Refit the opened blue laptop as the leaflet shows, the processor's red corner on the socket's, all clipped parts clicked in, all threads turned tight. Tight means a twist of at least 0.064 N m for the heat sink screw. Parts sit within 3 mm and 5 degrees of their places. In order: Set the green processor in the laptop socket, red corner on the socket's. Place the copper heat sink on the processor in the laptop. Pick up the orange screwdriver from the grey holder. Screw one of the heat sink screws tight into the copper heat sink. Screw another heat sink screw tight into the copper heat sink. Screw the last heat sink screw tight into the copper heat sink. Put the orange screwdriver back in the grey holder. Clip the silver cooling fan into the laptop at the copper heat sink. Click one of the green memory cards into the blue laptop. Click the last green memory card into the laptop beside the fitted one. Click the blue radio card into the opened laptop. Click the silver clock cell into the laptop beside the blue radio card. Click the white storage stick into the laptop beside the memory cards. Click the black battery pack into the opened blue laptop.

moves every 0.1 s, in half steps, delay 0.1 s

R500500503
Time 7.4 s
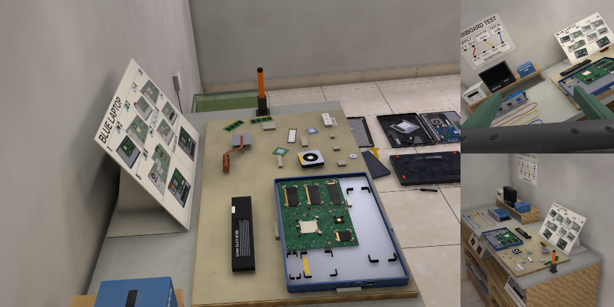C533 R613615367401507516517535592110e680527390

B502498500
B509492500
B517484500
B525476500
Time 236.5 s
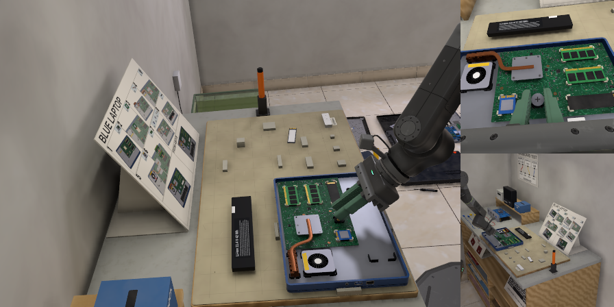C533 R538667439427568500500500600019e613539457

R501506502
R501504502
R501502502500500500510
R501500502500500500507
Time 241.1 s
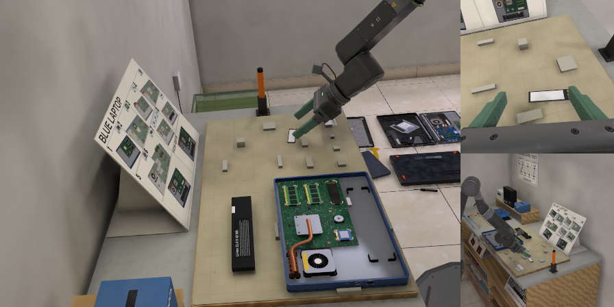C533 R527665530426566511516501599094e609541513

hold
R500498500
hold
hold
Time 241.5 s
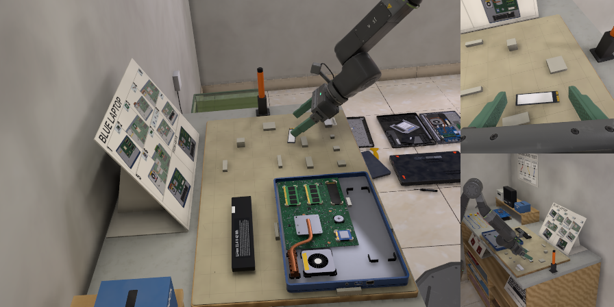C533 R526667534426566513517500599094e608542516

R494508500
R486520499
R486526499
R493522498
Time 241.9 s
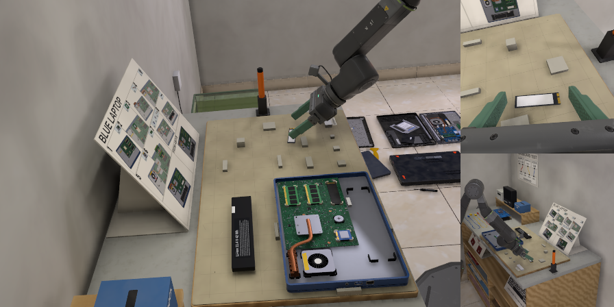C533 R524669534426566513517500598094e605544517

R499516498
R500512500
hold
hold
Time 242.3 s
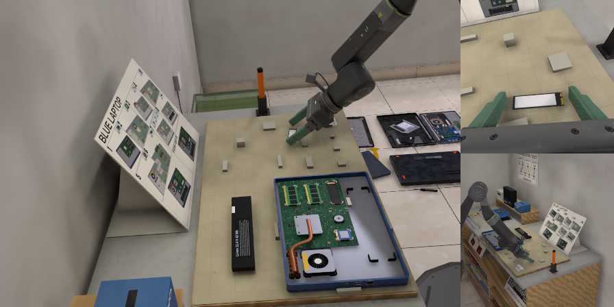C533 R523673534426566513517500598094e602547519

R503500497500500500460
R503500497500500500460
R502498499500500500460
hold
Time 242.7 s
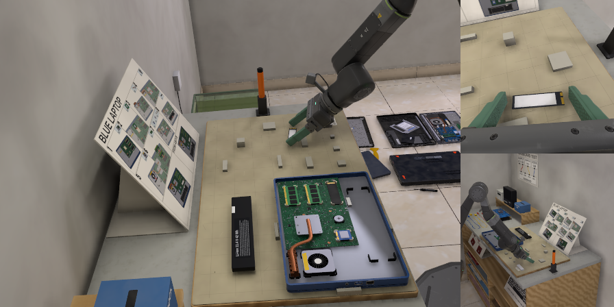C533 R523674534426566513517500598094e601548519

hold
R503500500500500500460
R503500500501500502490
R502500499501500502490
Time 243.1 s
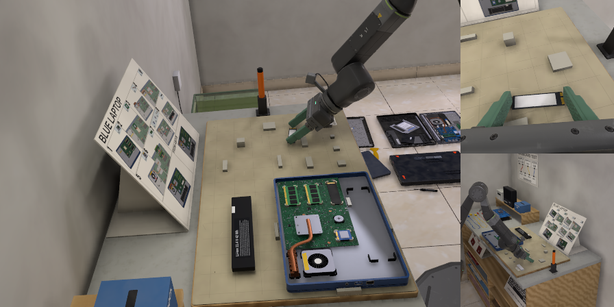C533 R523673534426566513517500598079e602547519

R502500499500500500490
hold
hold
hold
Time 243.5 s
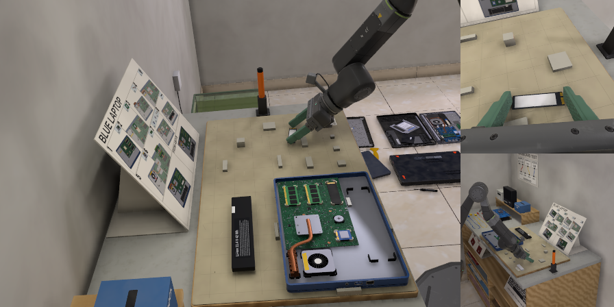C533 R523673534426566513517500598079e601548520

hold
R502478493
R505458482500498500500
R513450451497498497500
R519458422496498493500
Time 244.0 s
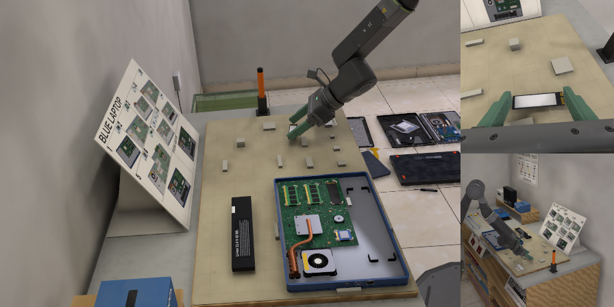C533 R524668531426566512517501599079e605544516

R520468413498500491500
R521480418498500491500
R521490415499498493500e517482429
R521490409502498496500
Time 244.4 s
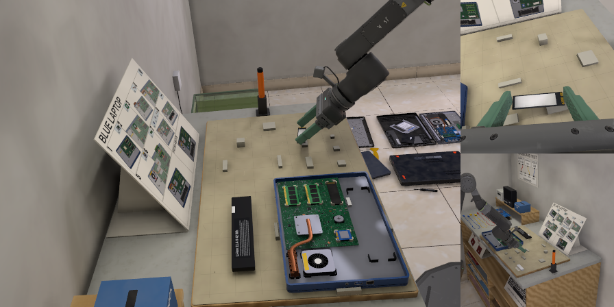C533 R528662513430570510516502599079e611537502

R522492406503498497500
R523498411503496500500
R523500411503494503500
R522502404502492506500
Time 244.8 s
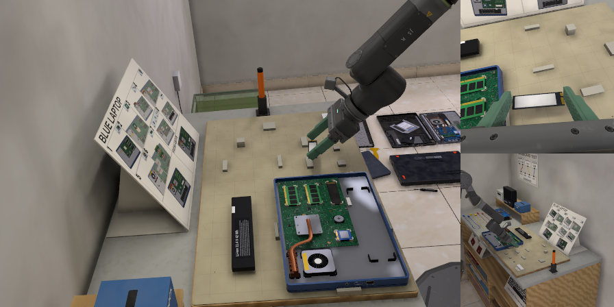C533 R533661493430571510513499599079e615534488

R522504398501490507500
R523510399499488508500
R523516408498488510500
R518520426497488505500
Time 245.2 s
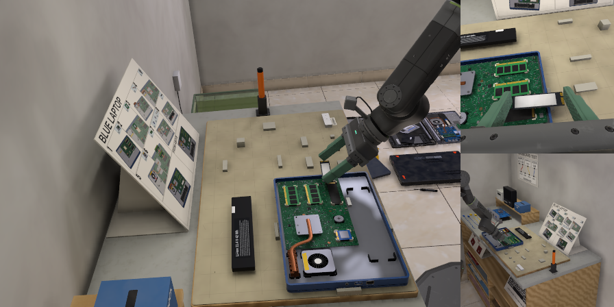C533 R537663471426567505505499600079e615535474

R513518451497490503500
R507508478
hold
hold
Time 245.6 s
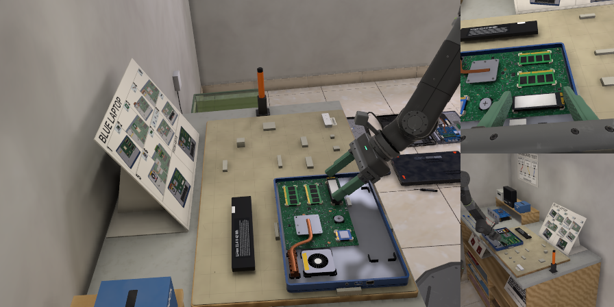C533 R539666461424565499500500600079e613538465

hold
R501506502
R501512502500502500500
R501514502
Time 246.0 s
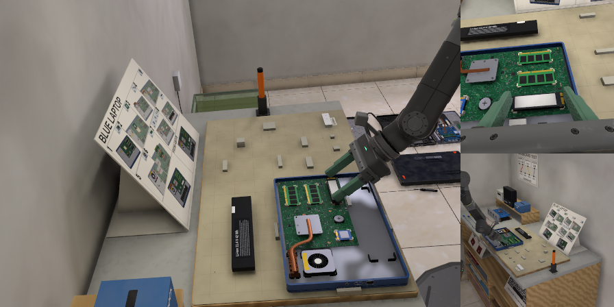C533 R539667461424565500500501600079e613538465

R501510502
R501508502
R500510503
R500516503
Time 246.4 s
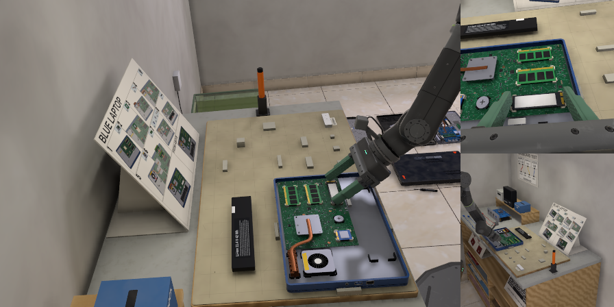C533 R539668461424565500500501600079e610540463

R498518501
hold
hold
R500510503500500494510
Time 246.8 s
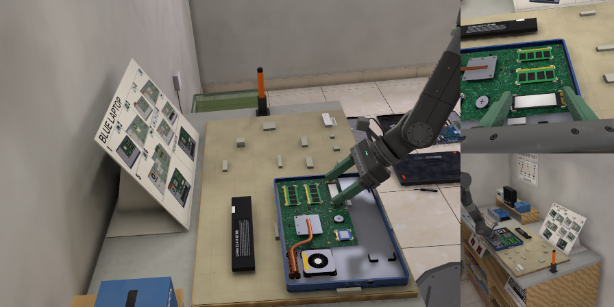C533 R539669461423564500500501600079e609541462

R500502503500500494507
R501502504500500497500
R500500503
hold
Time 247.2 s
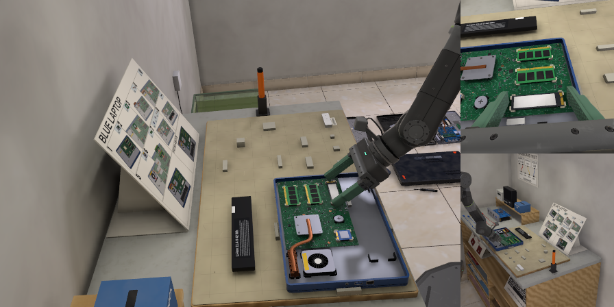C533 R539669461424566500500500600089e610540463

hold
hold
hold
R496478498497496500500
R486460493496490498474
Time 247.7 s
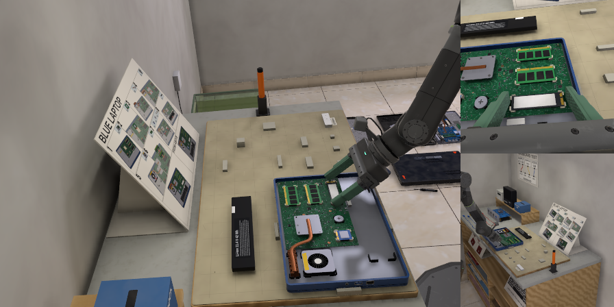C533 R539669461425566500500500600086e610540463

R466460485496476493500
R449472478495464486500
R453482483497466487500e492496539
R463486485496472493500
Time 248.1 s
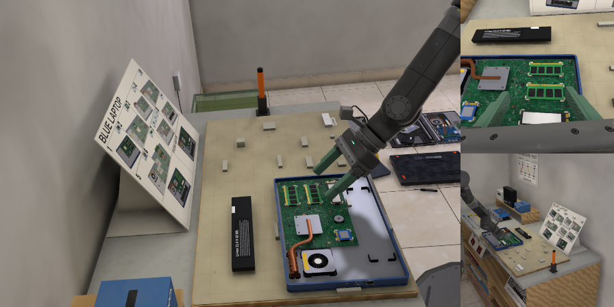C533 R532662458430570486484504599081e614536470

R467488484496474495500
R471492485498476494500
R463492482496466493500
R446492475496450493500
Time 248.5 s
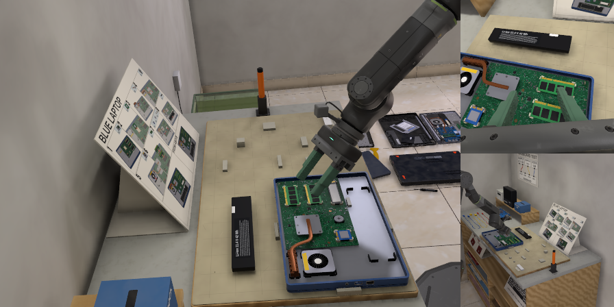C533 R524660455438573471464507593060e611537475

R432496472495438497500
R428498470493432498500
R428498470491428502500
R430500469489426509500
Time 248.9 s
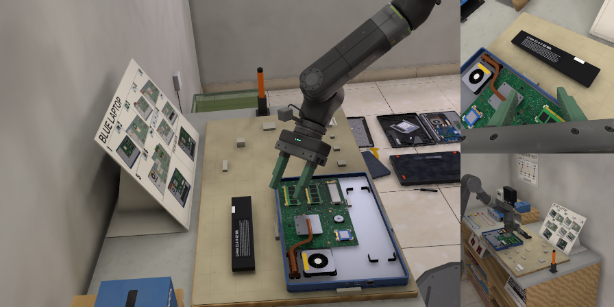C533 R510659448460574446428512569060e597546479

R434504470488428513500
R437508470489432515500
R446512475492444515500
R459514480493460514500
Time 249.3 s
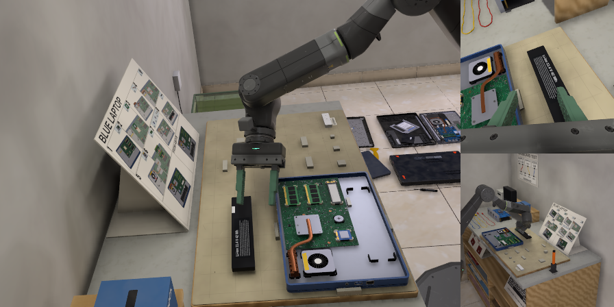C533 R494660442490567427402507520060e577565481

R474510486495476510500
R489504494497492505500
hold
hold
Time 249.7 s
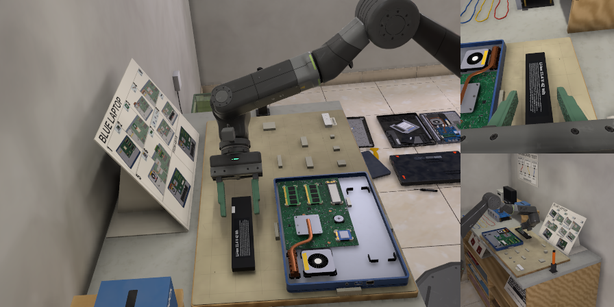C533 R488663438501564424400501499060e569577480

R503498500500500500500
hold
hold
hold
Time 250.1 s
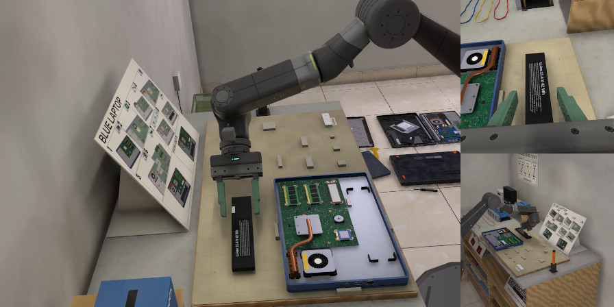C533 R488663438501564423400501500060e569577480

hold
R504496502
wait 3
R502510490
R503522482
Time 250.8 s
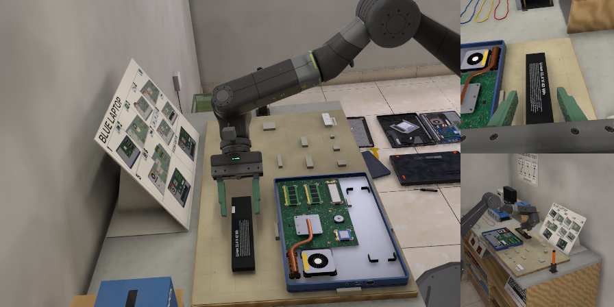C533 R488663438501564423400501500060e569577480

R504524483
R504520489
R503516495
R503512497
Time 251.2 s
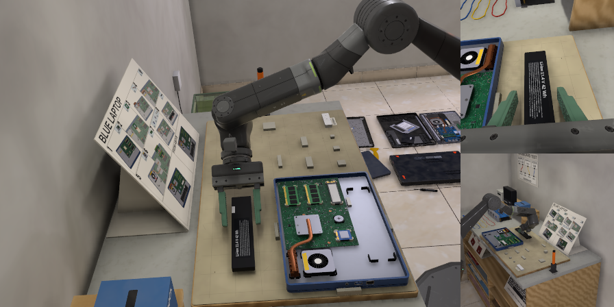C533 R488668435501564424400501500060e568579478

R503504500
hold
R501496502500500500460
R501498502500500500460
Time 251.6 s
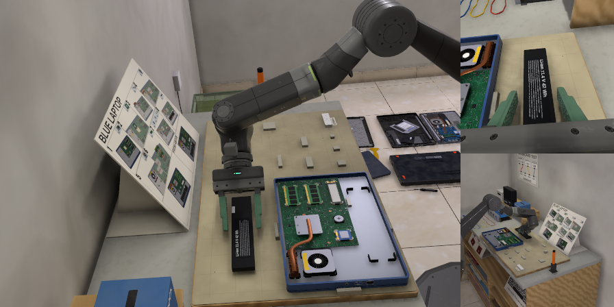C533 R488670435501564423400501500060e567580478

R503498500500500500460
hold
R503498500500500500460
R503498500498500501490
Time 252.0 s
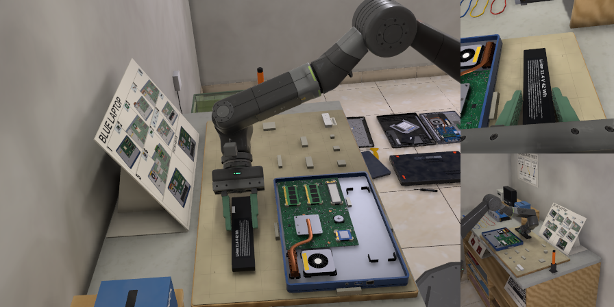C533 R488670435501564424400501500045e567581478

R503498500498500501490
R501498502500500500490
hold
hold
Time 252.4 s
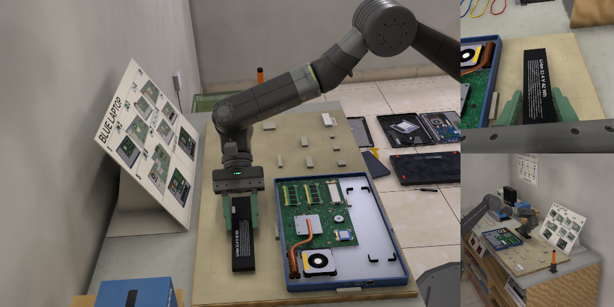C533 R488670435501564423400501500045e567581478

R504498502
hold
hold
hold
R511476501
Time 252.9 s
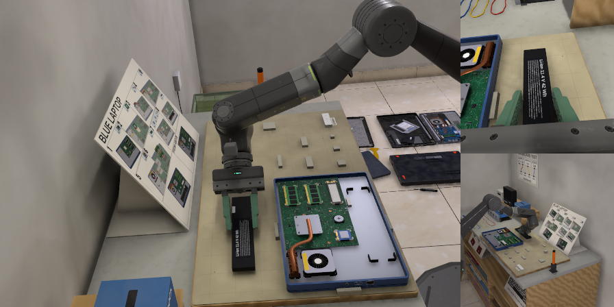C533 R488670435501564423400501500045e567581478

R528458502500500503500
R562454501498500504500
R591466500497500503500
R606476503496500501500
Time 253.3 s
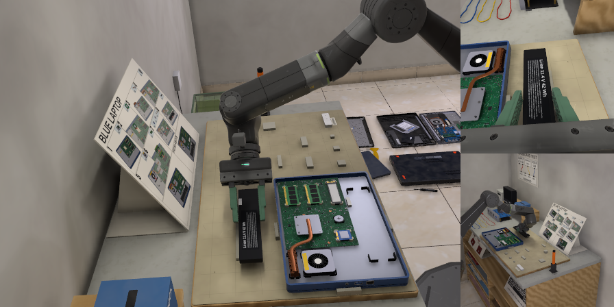C533 R495664435499564423400499500045e573571478

R612484503
R613490502
R615494500500500500500
R613498502501500502500
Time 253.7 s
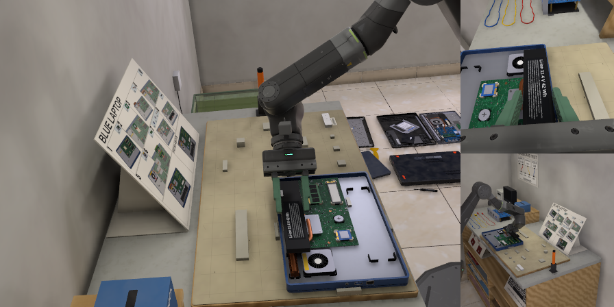C533 R518660435498562422400498501045e585556479

R612502503
R608508501
R599512501502498499500
R581516504505498496500
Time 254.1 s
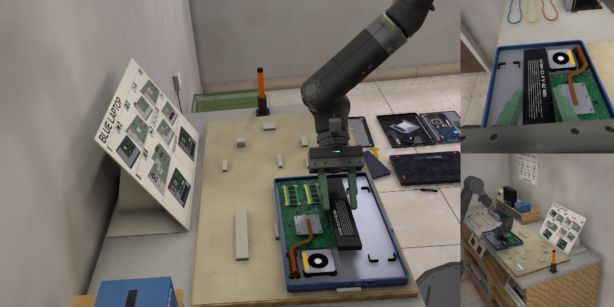C533 R543661435497563422400497501045e596546480

R559516504503498495500
R531510502
R511502501
hold
